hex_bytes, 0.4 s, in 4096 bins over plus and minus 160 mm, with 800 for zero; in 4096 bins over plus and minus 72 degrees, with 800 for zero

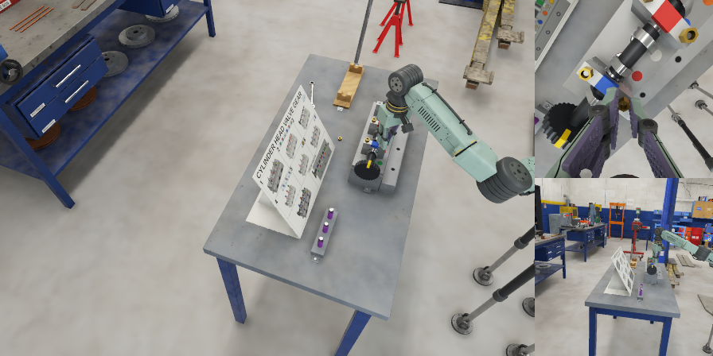R 361 925 842, 0 100 0, 95 0 32, 12. Base. Camera 1107, -2 80 60, 100 3 0

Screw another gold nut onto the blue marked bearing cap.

8008008008017FCD71F1A800800800
